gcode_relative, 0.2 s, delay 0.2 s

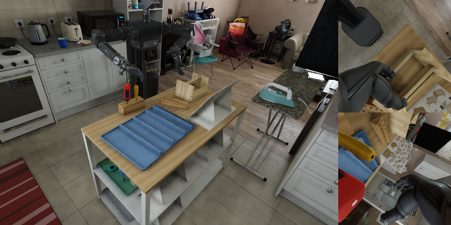R 567 -533 1074, 79 -52 -32, 53 85 -5, 66, tips 13 0 105, 18 79 105, 3 79 105, -11 79 102, -23 80 89. L 555 10 995, 91 4 -42, 42 -8 90, 56, tips 13 -5 104, 17 -74 106, 3 -74 105, -10 -74 102, -23 -75 91. Base. Camera 1511 -1261 1646, -54 62 -57, 72 69 7

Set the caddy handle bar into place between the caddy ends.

T1 G91 G1 X-24.4 Y-1.4 Z5.2 A10.0 B8.9 C0.8 S66.6
T2 G91 G1 X0.3 Y0.5 Z-0.2 A0.0 B0.0 C0.0 S56.6
